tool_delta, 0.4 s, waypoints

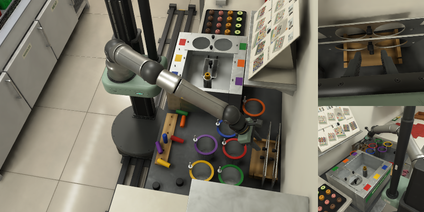R 288 1356 774, 56 81 -15, -26 0 -96, 40. Base. Camera 1501, -9 80 60, 99 11 0

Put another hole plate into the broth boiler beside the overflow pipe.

R500500545500501500500
